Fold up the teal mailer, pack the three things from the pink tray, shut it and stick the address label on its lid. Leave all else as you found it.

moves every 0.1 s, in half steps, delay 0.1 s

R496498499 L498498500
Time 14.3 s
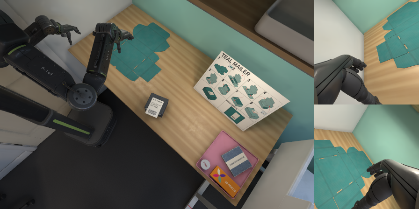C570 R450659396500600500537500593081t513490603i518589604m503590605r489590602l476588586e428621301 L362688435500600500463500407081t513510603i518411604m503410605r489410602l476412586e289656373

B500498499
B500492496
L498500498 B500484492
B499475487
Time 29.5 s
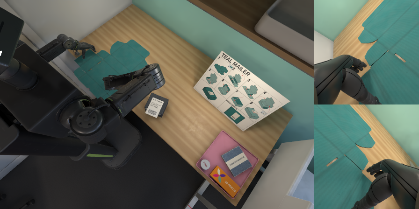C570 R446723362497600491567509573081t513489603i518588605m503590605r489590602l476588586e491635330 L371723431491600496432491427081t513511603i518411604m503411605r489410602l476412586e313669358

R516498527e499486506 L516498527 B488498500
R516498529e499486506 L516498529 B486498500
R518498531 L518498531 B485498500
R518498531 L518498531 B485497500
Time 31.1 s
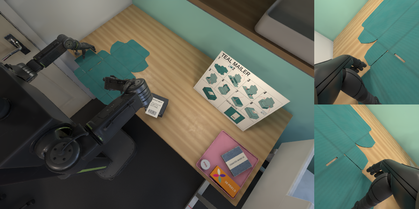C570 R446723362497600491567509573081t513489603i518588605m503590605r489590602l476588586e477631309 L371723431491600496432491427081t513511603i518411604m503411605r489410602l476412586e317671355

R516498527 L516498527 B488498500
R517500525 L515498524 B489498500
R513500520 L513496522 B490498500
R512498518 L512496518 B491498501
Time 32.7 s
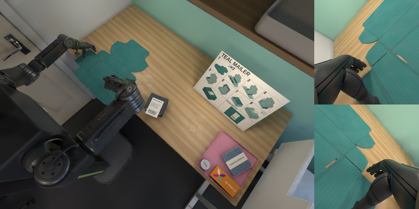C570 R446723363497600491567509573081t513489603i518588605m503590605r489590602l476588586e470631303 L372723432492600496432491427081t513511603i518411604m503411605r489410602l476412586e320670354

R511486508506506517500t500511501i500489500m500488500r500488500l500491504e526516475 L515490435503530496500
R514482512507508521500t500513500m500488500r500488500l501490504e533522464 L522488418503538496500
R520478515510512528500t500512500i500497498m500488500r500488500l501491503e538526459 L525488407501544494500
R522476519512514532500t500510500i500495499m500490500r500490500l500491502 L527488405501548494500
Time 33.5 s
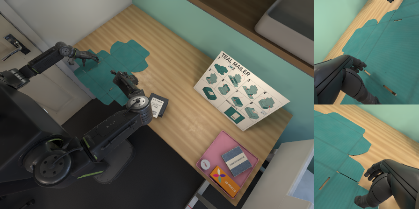C570 R451717369467594503572523565047t513510605i518570605m503569605r490569602l477570592e480635293 L379721408496600501408496462081t513511603i518411604m503411605r489410602l476412586e309670346

R527478524517522539500t500501500i500498500m500499500 L539514423499544494500
R525482524517524539500t500504500i500497500m500498500 L539518427497542494500
R525486524519526539500t500498500m500499500 L533520438497536494500
R525490524519526537500i500499500m500501500 L525524451499530496500
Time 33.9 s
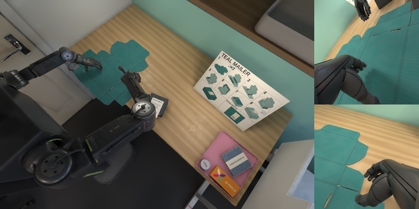C570 R454714374448584517574534558042t513513605i517568605m503567605r490568602l477570592e483637288 L386723396499600501401499486081t513511603i518411604m503411605r489410602l476412586e308670344

R525496522517528535500m500501500e502522482 L516526470
R523500523517528535500e498524486 L508528485
R521504523519528535500e496526487 L503524492
R521504523519530535500e492532487 L501516496500502498500
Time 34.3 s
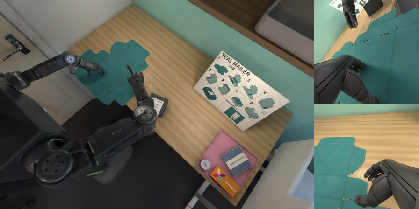C570 R458713379436570533574544551044t513511605i517568605m503568605r490568602l477570592e484641285 L388728391501600501400501496081t513511603i518411604m503411605r489410602l476412586e310672344

R521506521520530533500 L499514496505500495500
R523508523518530533500 L497512495509500493500
R523510523518532531500 L497510495514500488500m501499501
R519510523518532531500 L495508495519500482500
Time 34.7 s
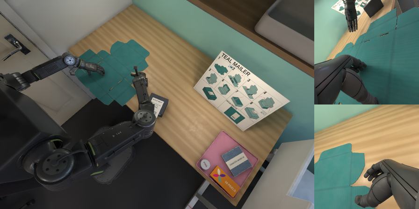C570 R461713383432552551573553543044t513511605i517568605m503568605r490568602l477570592e482646283 L389728391505600504400505496081t512512603i518411604m503411605r489410602l476412586e309672342

R517508525518534529500 L493508493523500479500t501497501
R515508524518534529500 L493508493525500477500m501499500
R515508522516532527500 L493508493523500477500
R516508518515528524500 L495508495519500478500t501496501
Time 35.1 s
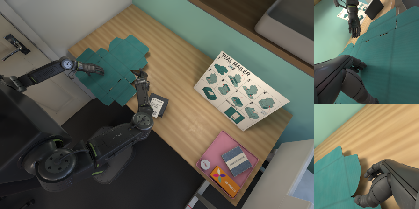C570 R464714388435535568570561536044t513511605i517568605m503568605r490568602l477570592e479653282 L388728390515597517401516498081t512513602i518411604m503410605r489410602l476412586e306672337

R512506516512522518500 L496508497512500486500t502495502
R509504511508516513500
hold
R502502502502506502500 Lt502495502m500501501
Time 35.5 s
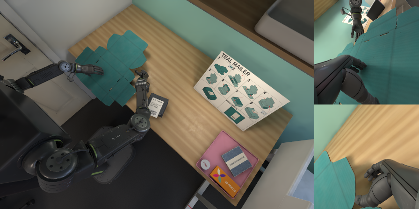C570 R466715390441524577568567531044t513511605i517568605m503568605r490568602l477570592e475658281 L388727390522595524403523499081t512512603i518411604m504409605r489410602l476412586e304673333

R500502500
Lt502494502m499501501
L500510500500502498500
Lm499502500
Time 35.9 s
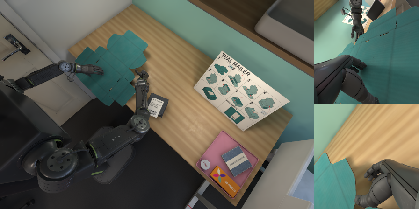C570 R466715390442523578568567530044t513511605i517568605m503568605r490568602l477570592e474659281 L388727390522595524403523499081t512512603i518411604m504409605r489410602l476412586e303673333

L500510500
Lt502494502
hold
Lt502493502
R497498504 Lm499503501
hold
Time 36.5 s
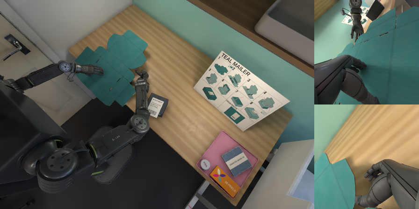C570 R466715390442523578568567530044t513511605i517568605m503568605r490568602l477570592e474659281 L388727390522594524403523499081t513512603i518411604m504409605r489410602l476412586e303673333

Lt502492502
R500500502
Lt502492503m499504501
hold
Lt502491503
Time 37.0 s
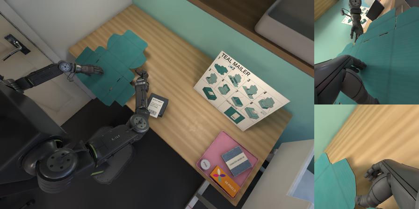C570 R466715391442523578568567530044t513511605i517568605m503568605r490568602l477570592e473659281 L388727390522594524403523500081t512512603i518411604m503409605r489410602l476412586e303673333

R493500509 L500510500
R481498524 Lt503491503m499505501
R464498543
R449500564 Lt503491503
